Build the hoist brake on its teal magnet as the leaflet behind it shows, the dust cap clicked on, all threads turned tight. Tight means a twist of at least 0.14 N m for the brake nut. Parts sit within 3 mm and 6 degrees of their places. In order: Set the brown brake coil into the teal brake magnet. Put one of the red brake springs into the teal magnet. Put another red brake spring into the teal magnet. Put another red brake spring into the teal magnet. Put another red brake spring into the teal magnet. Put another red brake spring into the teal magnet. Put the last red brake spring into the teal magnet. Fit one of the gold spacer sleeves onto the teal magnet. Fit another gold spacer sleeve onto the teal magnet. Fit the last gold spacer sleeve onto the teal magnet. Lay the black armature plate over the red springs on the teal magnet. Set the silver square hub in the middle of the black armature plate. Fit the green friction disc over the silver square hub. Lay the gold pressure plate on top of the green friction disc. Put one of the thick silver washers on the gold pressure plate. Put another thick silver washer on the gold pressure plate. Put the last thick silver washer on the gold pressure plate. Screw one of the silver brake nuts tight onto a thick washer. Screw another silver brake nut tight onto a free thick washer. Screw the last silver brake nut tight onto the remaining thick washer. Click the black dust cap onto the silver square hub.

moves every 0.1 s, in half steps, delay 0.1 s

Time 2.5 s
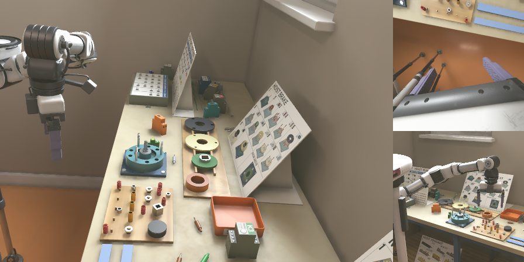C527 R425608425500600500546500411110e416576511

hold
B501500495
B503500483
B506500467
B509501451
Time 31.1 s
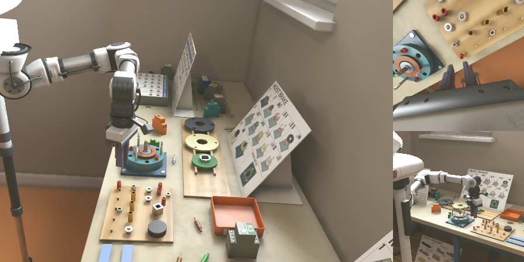C527 R455651471500600501476501403022e438594560

R495540496
R500518500498498499500
hold
hold
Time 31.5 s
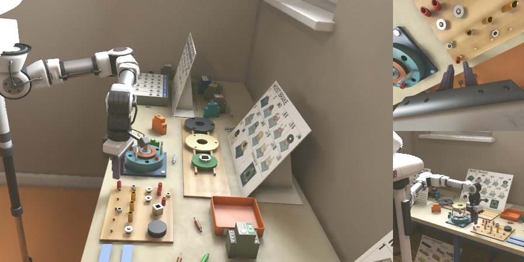C527 R454657470500600500478500402022e439596560

hold
R502520501
R502540501
R502544501
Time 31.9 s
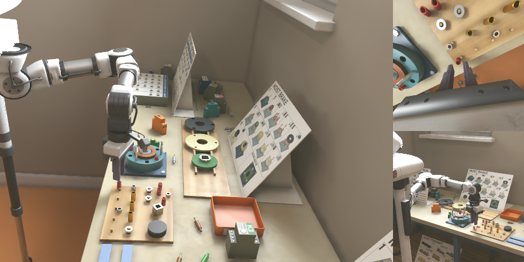C527 R454659470500600500478500402022e439597560

R500532500
R500516500
hold
R500500500
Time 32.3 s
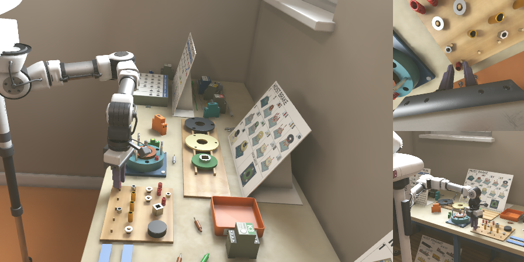C527 R454665470500600500478500403022e439600560

R500500500500500500487
hold
hold
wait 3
R500492500
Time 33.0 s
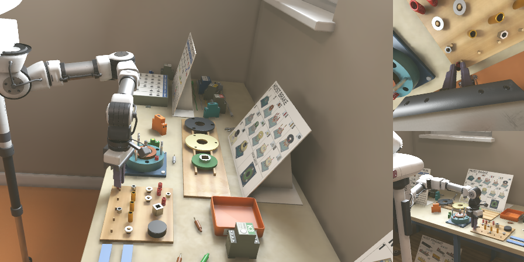C527 R454665470500600500478500403012e439600560

R500478500
R501452503500492500500
R500426506502478501500
R502408516500468500500
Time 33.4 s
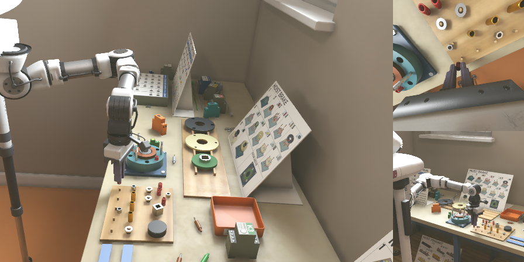C527 R454656471500600500484500401012e438596560

R502406531500466500500
R504418554500464500500
R504436573500464500500
R505460591500464500500
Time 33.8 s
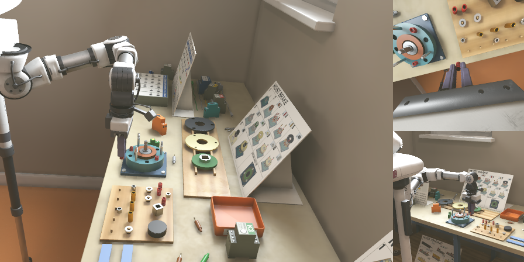C527 R455639481500600500510500400012e432587569

R506482600499464502500
R508506601501464503500
R507528592502464501500
R504552567502472501500
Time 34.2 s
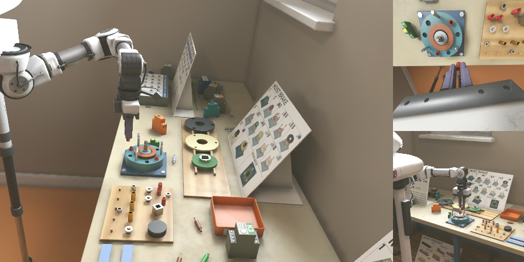C527 R456638499500600500532500405012e424586581

R501574533500486500500
R501578509500496500500
R501558498
R501532498
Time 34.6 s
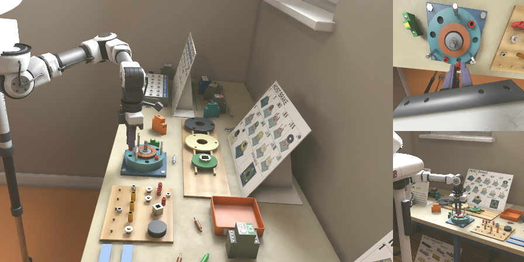C527 R457652505500600500541500409012e419592588

hold
hold
R498500499
hold
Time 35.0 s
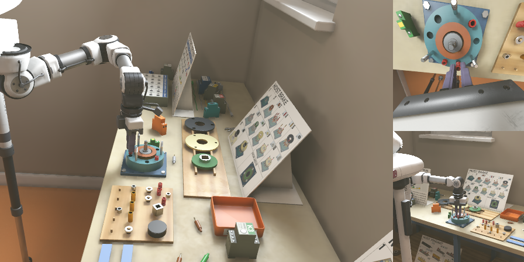C527 R457654505500600500541500409012e420594588

R500502500
R500506500
R500510500
R500512500
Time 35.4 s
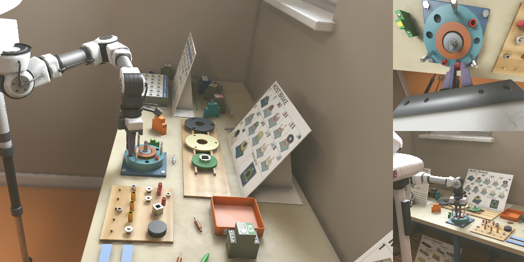C527 R457656505500600500541500409012e420594588

R500516500
R500520500
R500518500
hold
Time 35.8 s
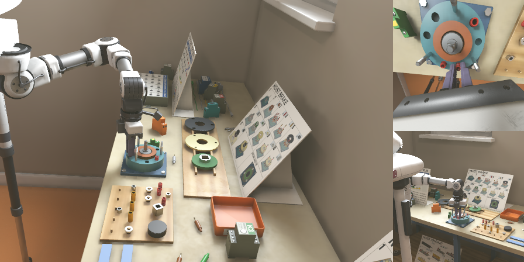C527 R457659505500600500541500409012e420596588

R500502500
hold
hold
R500502500500500500506
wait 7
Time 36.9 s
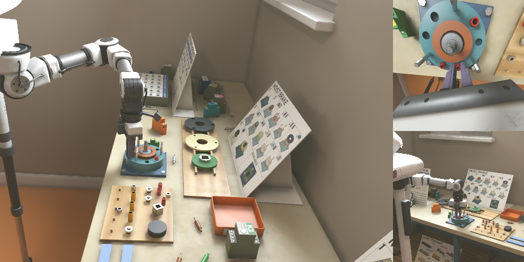C527 R457659505500600500541500409015e420596588

R500490500
R500472500
R501446498
R501418498500498500500
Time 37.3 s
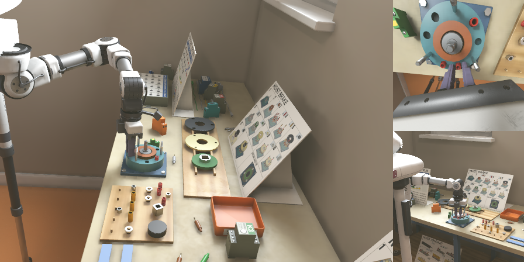C527 R457656505500600500541500409018e420594588

R512414481500492500500
R534434451500486500500
R551464424500484500505
R561486411500484500500
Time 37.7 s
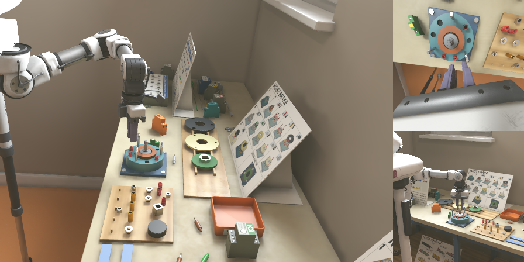C527 R461641499500600500547500412018e425586579

R563496407500482500500
R563500407500482500500
R563504407500482500500
R563506407501482498500
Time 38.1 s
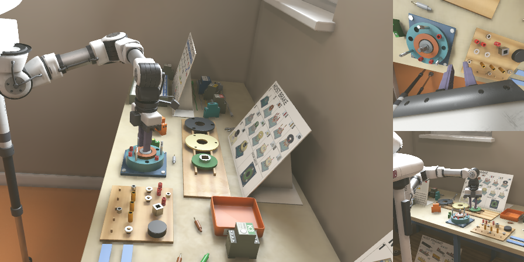C527 R474640480499600500557501418023e436586559

R560516408499482497500
R559534412499482497500
R550558428498484499500
R538580446500484500500
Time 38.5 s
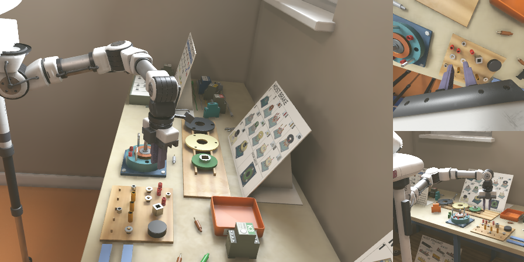C527 R484643463499600500566500425023e442588543

R524582469501486498500
R510566487501490498500
R503540497
R500518500
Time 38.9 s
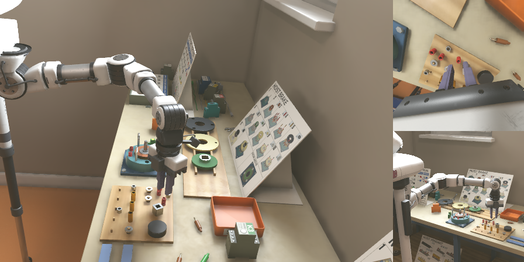C527 R490658456499600501573501432023e445597534

hold
hold
R502514501498500499500
R502526501
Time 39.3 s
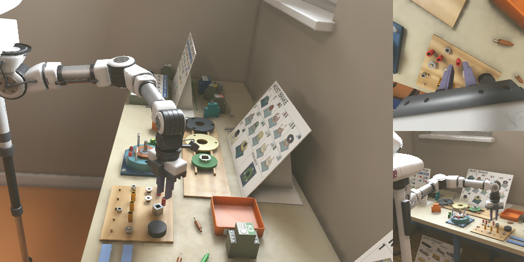C527 R490660455500600500573500432023e445597534

R499530502
R499522502
R500512500
hold
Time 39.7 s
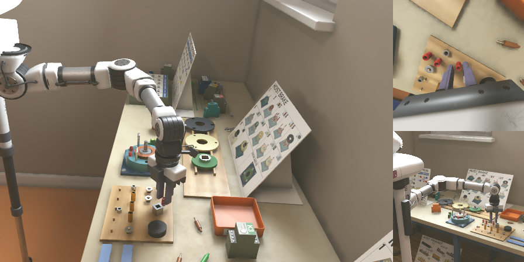C527 R490665456500600500573500432023e445600535

hold
R500500500500500500487
hold
hold
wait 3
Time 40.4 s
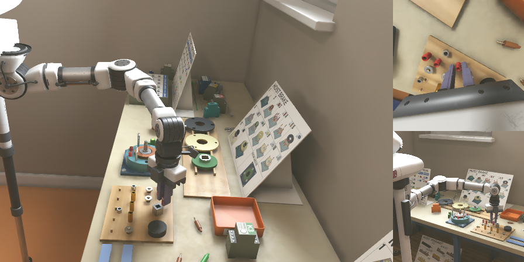C527 R490665456500600500573500432012e445600535

R500496500
R500482500500500500497
R500462500
R500434504
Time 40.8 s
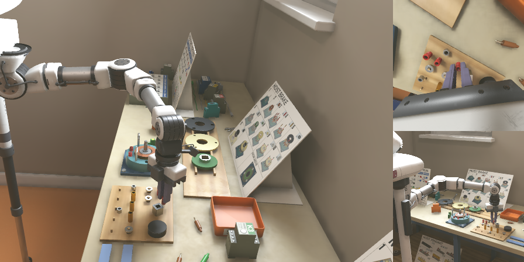C527 R490662456500600500573500432012e445598535

R496412514
R494404534
R489412556500502500500
R486432581
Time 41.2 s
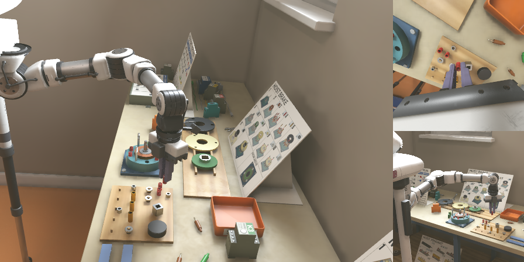C527 R489644462500600499573500432012e442589540

R481454596500502500500
R478476608502502501500
R479490611
R479498611499502502500
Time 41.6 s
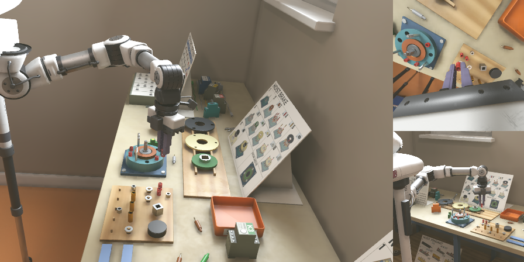C527 R485637483501600500572500431012e436585560

R479500611499504502500
R479500611
R478502610
R479512606502502501500
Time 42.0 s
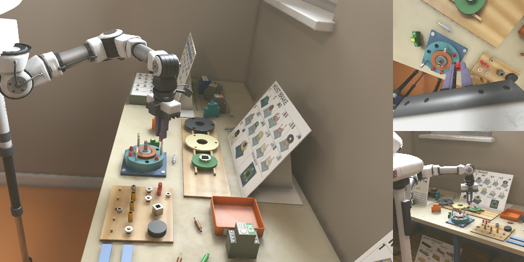C527 R481637506500600499571499429012e425585578

R481528596
R489558563
R495584526
R499578502
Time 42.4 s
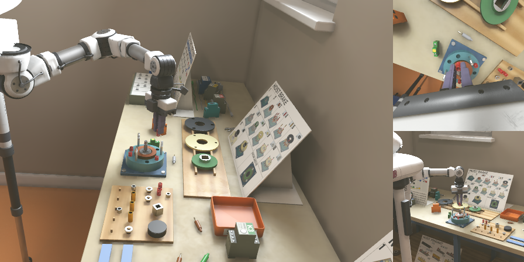C527 R478648520500600500570500429012e419591588

R501552498500500500500
R500522500
R500508500
hold
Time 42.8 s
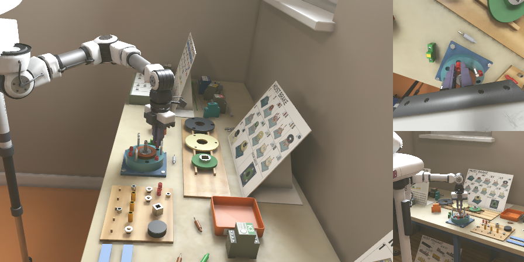C527 R478655520500600500570500428012e419594589

hold
R500504500
R500508500
R500512500
R500512500
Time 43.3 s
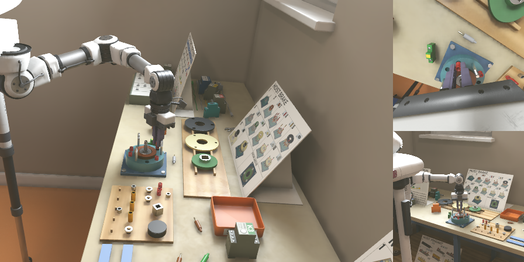C527 R478656520500600500570500429012e419595589

R498516499
R498520499
R500516500
hold
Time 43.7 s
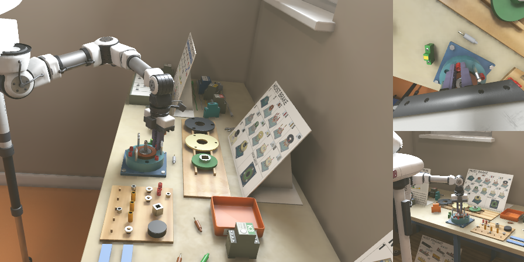C527 R478659519500600500570500429012e420597589

hold
R500500500500500500506
hold
hold
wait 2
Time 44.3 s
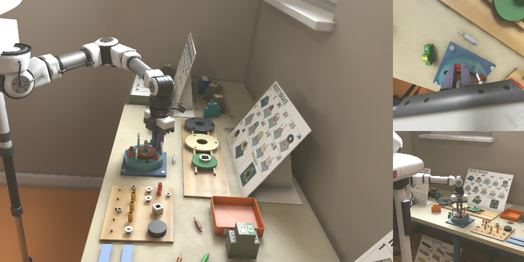C527 R478660519500600500570500428018e420597589

hold
R500498500
R500482500
R500462500
R501432498
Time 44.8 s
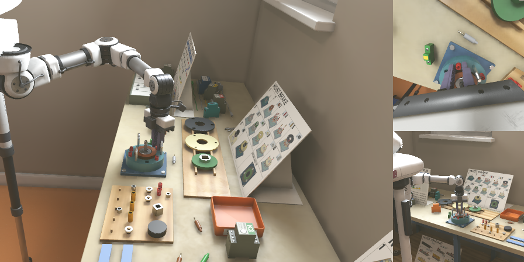C527 R478656520500600500570500428018e419595589

R501412492500496500500
R507420462500488500500
R513446427499482502505
R518476401499480502500
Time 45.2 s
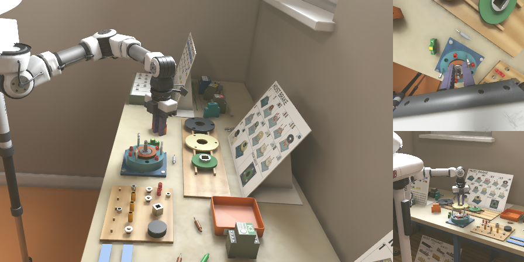C527 R479641512500600499575500434018e423587583

R518494395500480500500
R517502392500480500500
R517508392500480500500
R516524394500478500500
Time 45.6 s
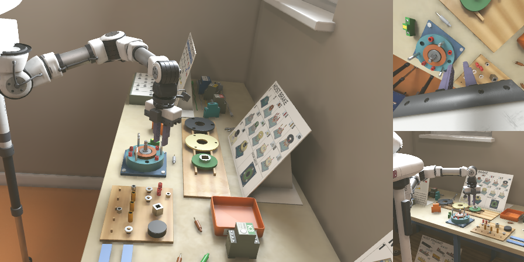C527 R482640493499600500583500444023e431586570

R516544405501478498500
R513568427501480498500
R508582451498482499500
R504572476498486499500
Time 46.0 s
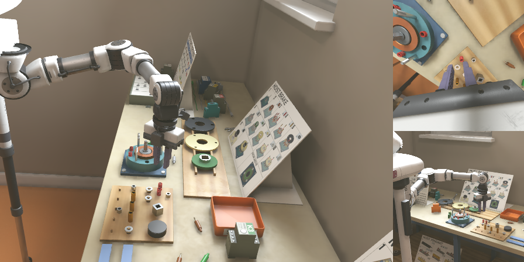C527 R485653474499600500591501458023e440591553

R501550492
R500524500
R500508500
R500500500500498500500
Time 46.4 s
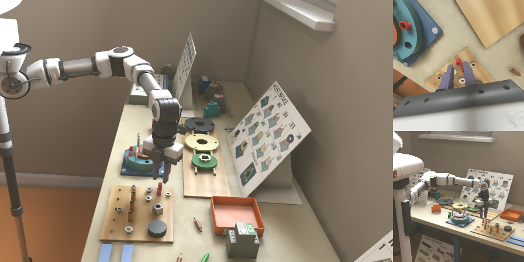C527 R485660473500600500592500461023e441594552

R500500500
hold
R500502500
R500514500
R500526500
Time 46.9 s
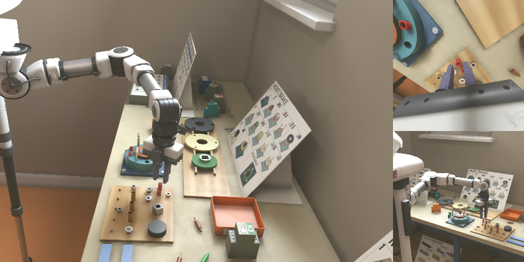C527 R485660473500600500592500462023e441595552

R500528500
R500522500
hold
hold
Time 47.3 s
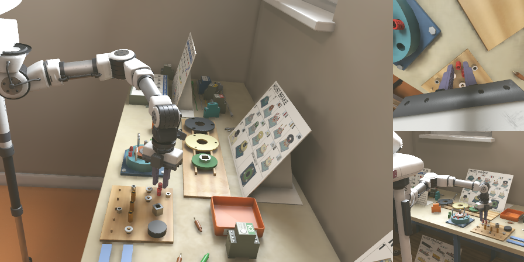C527 R485665473500600500592500462023e442597552

hold
R502500501498500499487
hold
hold
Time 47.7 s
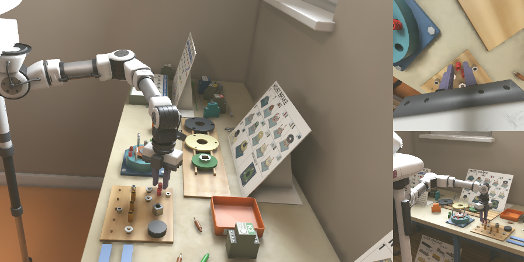C527 R486665473500600499592500462023e441597552

R498500499
hold
hold
R500492500
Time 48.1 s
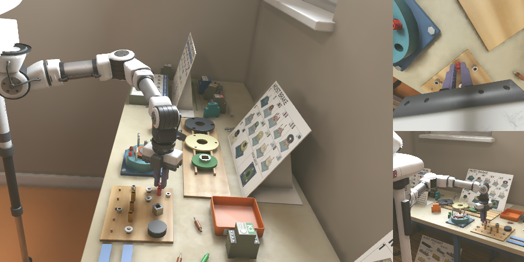C527 R485665473500600499592500462012e441597552

R500476500500500500497
R501448503500498500500
R500420506500494500500
R493406521502490501500
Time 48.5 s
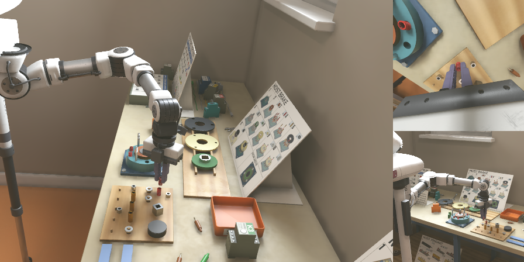C527 R485658474500600499593500462012e441595553

R487406542502488501500
R478422567500486500500
R472442586500486500500
R469466600500486500500
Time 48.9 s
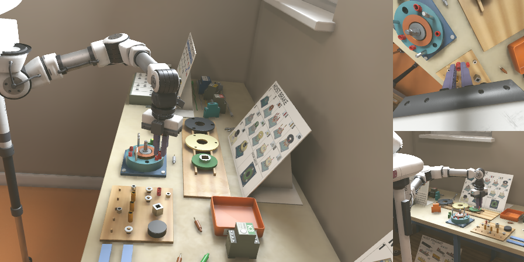C527 R482640484500600499596500471012e436585559

R467484603500486500500
R467494605499486502500
R466498607501486503500
R468506606502486501500
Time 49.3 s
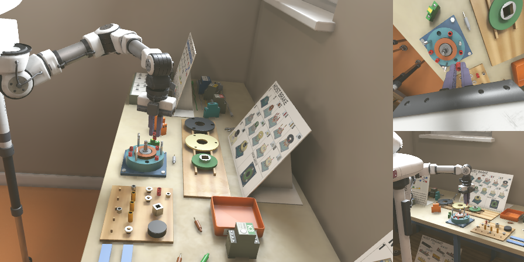C527 R475637508500600499598500482012e421581581

R468520602502486501500e432498569
R476544577500488500500
R488574538
R498582510
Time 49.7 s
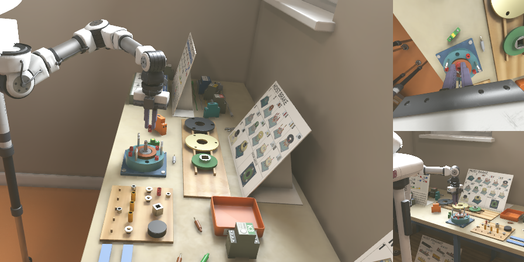C527 R470645523501600499599499490012e411584593

R500566500
R500536500
R500514500
hold
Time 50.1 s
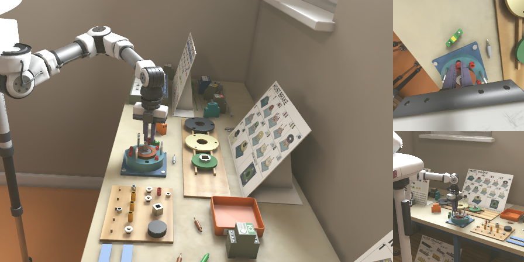C527 R470655524500600500599500489012e412588593

hold
hold
R498504499499498502500
R498508499
R500512500
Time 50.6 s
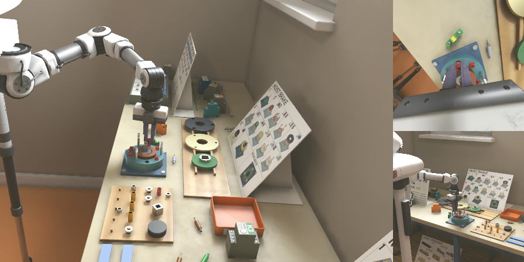C527 R470655523500600499600500490012e412588593

R500514500
R500518500
R500520500
R500514500
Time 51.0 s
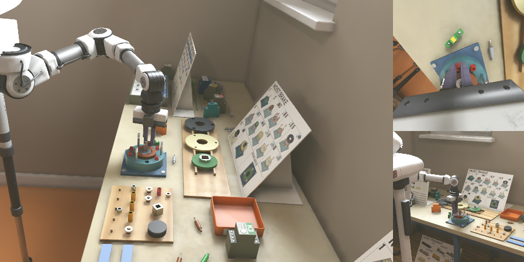C527 R470659523500600499600500490012e413590594

hold
hold
R500502500500500500506
hold
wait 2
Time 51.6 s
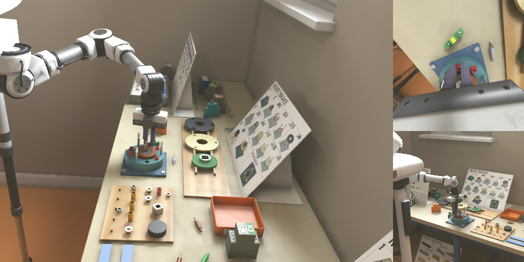C527 R470659523500600499600500490016e413590594

hold
hold
R500488500
R500472500
R501446498
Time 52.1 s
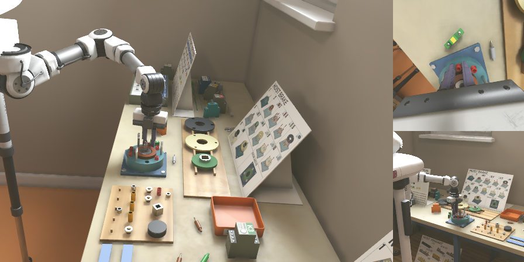C527 R470658523500600499600500490018e413589593

R501418498
R507414479
R514434445500498500500
R524464412500498500505
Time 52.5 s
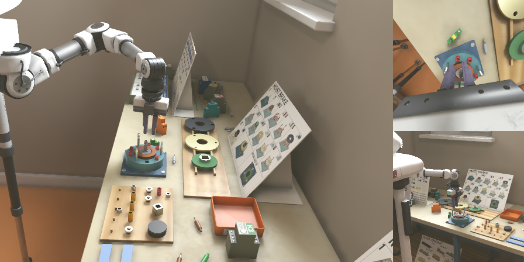C527 R471645522500600499600500490018e412584592

R530484398
R530496393500498500500
R530500393
R530504393500498500500
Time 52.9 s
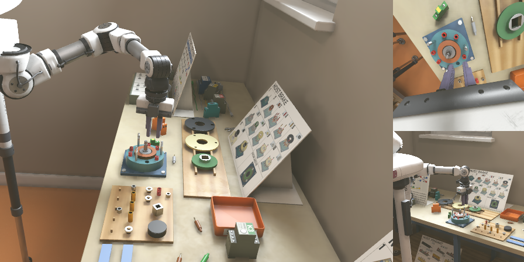C527 R476640503499600499600500492023e424581577

R530506393501498498500
R528516397501496498500
R527532401
R524556417
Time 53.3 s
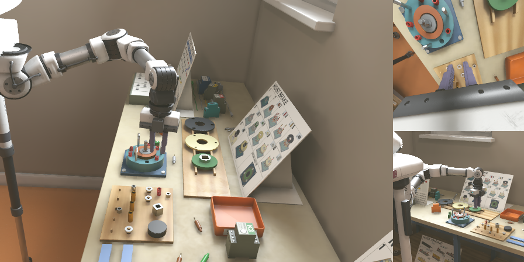C527 R482642478500600500600500494023e437583554

R517576440498498499500
R510578465
R504562486
R502538496
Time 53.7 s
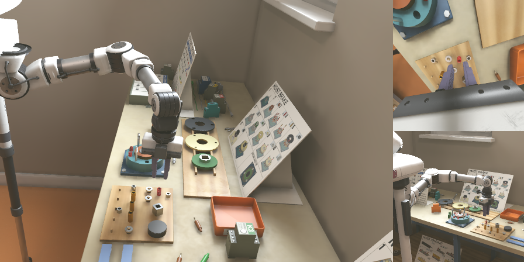C527 R485656467500600500600500495023e442591546

R500516500500500500500
hold
hold
hold
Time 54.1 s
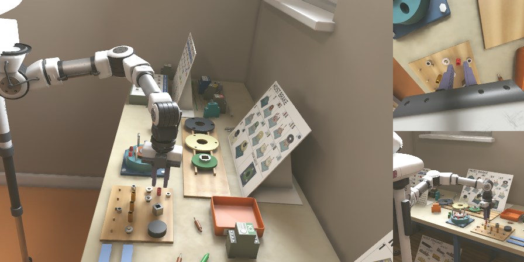C527 R485660467499600500600501495023e442592546

R499514502
R499526502
R499530502
R500522500
hold
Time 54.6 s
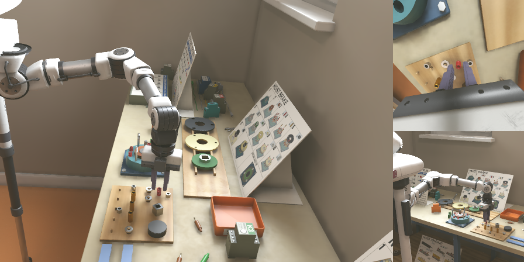C527 R485664467499600500600501495023e443595546

hold
R500500500
R500500500501500498487
hold
